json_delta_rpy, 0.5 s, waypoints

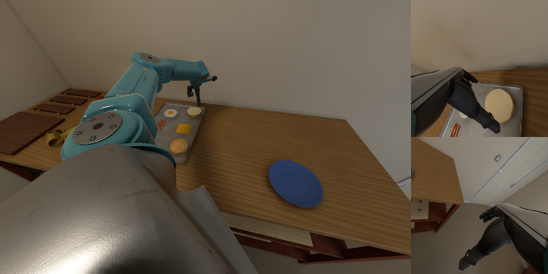R 414 -388 261, 0 0 -100, 100 0 0, 96, tips 15 -12 123, 21 106 124, 4 106 125. L 418 740 104, 0 -1 -100, 8 -100 1, 72, tips 15 12 123, 15 -105 124, 6 -44 74. Base. Head 59 46. Camera 98 69 540, 36 60 -72, 86 -52 0

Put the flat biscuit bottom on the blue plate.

{"right": {"position": {"x": 0.1, "y": -0.2, "z": -0.2}}, "left": {"position": {"x": 0.9, "y": 7.1, "z": -26.1}, "rotation": {"roll": 0.3, "pitch": -0.3, "yaw": 0.2}, "thumb": {"thumb_x": 0.0, "thumb_y": -0.3, "thumb_z": 0.1}, "index": {"index_x": 0.4, "index_y": -0.2, "index_z": 0.5}, "middle": {"middle_x": 0.2, "middle_y": 0.2, "middle_z": 0.7}}, "base": {"forward": 0.0, "left": 0.1, "turn_left": 0.0}, "head": {"pan": -0.1, "tilt": 0.0}}
